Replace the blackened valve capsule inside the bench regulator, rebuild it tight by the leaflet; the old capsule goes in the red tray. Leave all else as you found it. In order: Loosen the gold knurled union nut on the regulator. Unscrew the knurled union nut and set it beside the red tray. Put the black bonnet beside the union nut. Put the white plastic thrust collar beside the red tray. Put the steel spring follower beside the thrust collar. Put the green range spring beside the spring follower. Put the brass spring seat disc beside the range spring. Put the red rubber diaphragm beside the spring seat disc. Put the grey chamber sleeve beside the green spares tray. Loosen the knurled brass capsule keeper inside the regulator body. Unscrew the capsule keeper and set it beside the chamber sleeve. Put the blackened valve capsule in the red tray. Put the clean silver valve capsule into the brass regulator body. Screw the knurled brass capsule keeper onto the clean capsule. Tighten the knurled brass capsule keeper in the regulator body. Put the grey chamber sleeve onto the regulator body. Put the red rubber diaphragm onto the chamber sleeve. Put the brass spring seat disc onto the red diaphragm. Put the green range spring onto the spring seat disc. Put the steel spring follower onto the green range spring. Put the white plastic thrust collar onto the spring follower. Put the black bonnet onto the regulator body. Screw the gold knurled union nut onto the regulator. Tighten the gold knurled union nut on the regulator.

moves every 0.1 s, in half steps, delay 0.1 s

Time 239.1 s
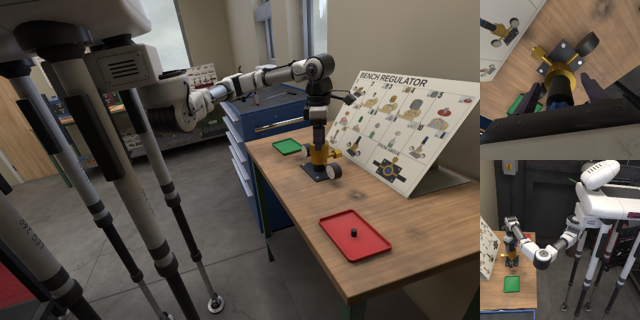C527 R551582418500600500465500406086e487536482

R499434501e501458499
R500416500e498424496
R500406500e495412493
R497404500e495426490
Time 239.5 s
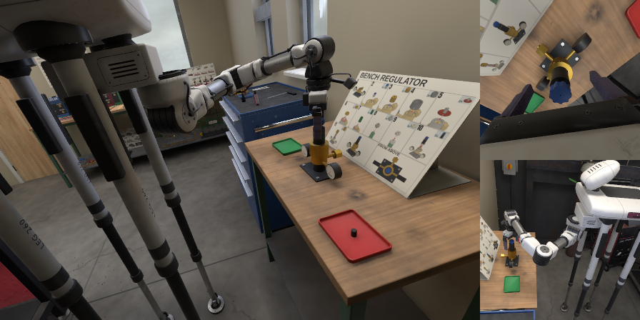C527 R551568418500600500465500406110e487526481

R486408498e494446492
R470416492e488458495
R447436487e476468503
R431460484e465476509
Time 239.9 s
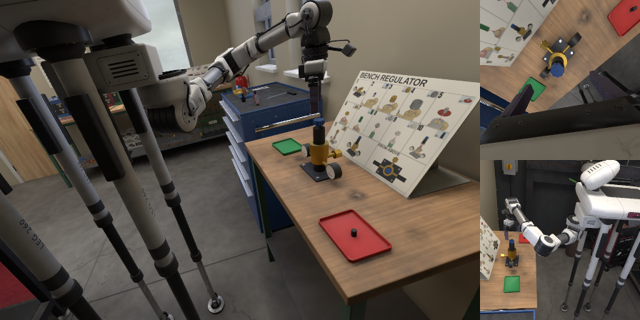C527 R547548417500600500465500406110e486513480

R437480486e459470509
R454492491e462464503
R476500494e475474501
R491502498500500500500
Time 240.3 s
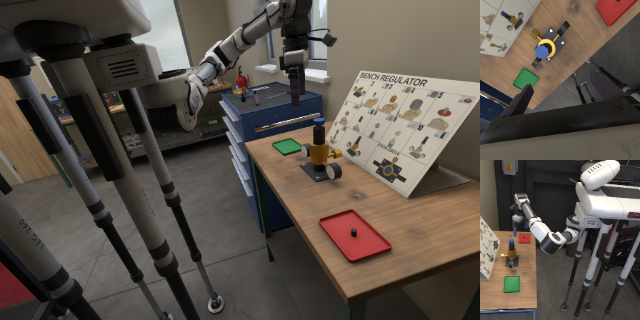C527 R535542414500600500465500406110e477506481

R500500500
hold
hold
hold
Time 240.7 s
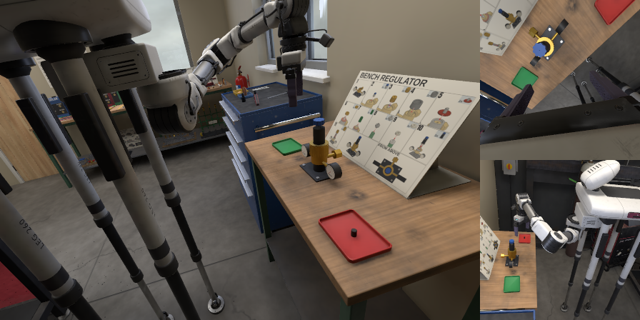C527 R534542414500600500465500406110e476505481

hold
hold
hold
hold
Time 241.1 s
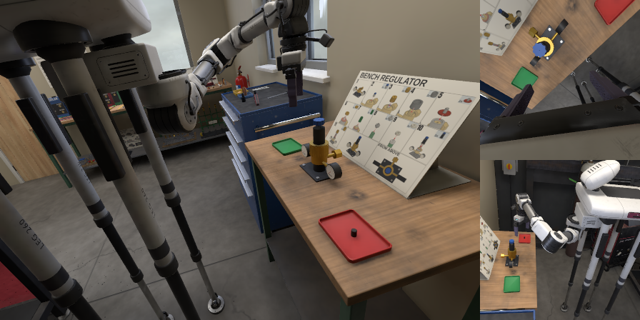C527 R534542414500600500465500406110e476505481

hold
hold
hold
hold
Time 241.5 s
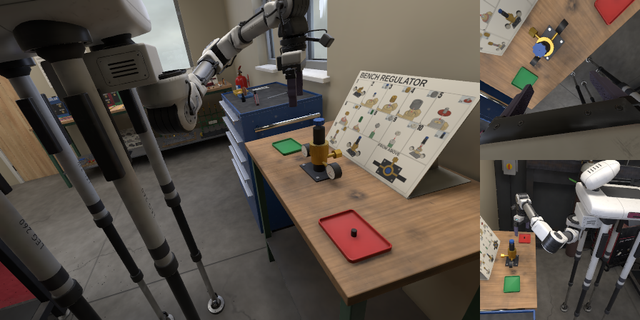C527 R534542414500600500465500406110e476505481

done
